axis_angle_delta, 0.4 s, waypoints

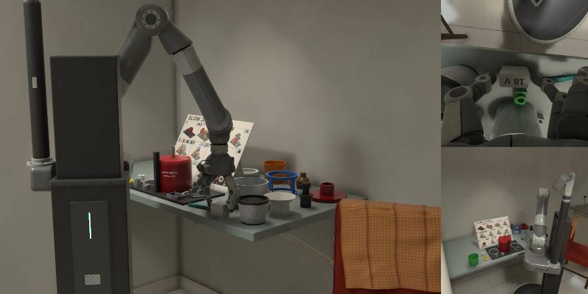R 39 -406 785, 0 0 -100, 76 65 0, 74, tips 0 -50 176, 30 123 159, 0 47 178, -30 125 157. Base. Camera -1870 -289 1317, 98 -6 -17, -6 -100 -1

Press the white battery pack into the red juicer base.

position: 0.0 0.0 0.0; gripper: 4.2; thumb: 0.0 1.4 0.0; index: 0.0 0.2 -0.2; middle: 0.0 -1.4 0.0; ring: 0.0 0.0 0.0
base: 0.0 0.0 0.0
